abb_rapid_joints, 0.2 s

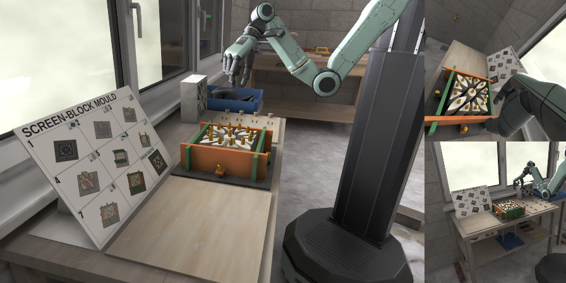R joints 51 22 117 31 -111 -38, 483 -322 256, 1 -4 -100, 100 9 1, 22, tips 19 27 149, 20 85 150, 8 52 90, -13 48 79. Torso joints 663. Base. Camera 1216 416 466, -59 -71 -40, -77 63 2
MoveAbsJ [50.8,22.0,116.6,31.2,-110.6,-38.2], vmax, fine, tool0;
g_MoveTo 22.2;
Set_thumb [19.2,27.3,148.9];
Set_index [19.9,85.1,150.0];
Set_middle [8.2,52.1,89.8];
Set_ring [-13.3,48.1,79.4];
Set_torso [663.3];
Set_base [0.0,0.0,0.0];

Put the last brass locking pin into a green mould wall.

MoveAbsJ [52.5,24.4,114.7,30.2,-110.6,-34.4], vmax, fine, tool0;
g_MoveTo 26.5;
Set_thumb [19.2,23.3,148.9];
Set_index [18.9,89.1,150.0];
Set_middle [8.2,52.1,89.9];
Set_ring [-13.3,48.1,79.5];
Set_base [-0.1,0.0,0.0];
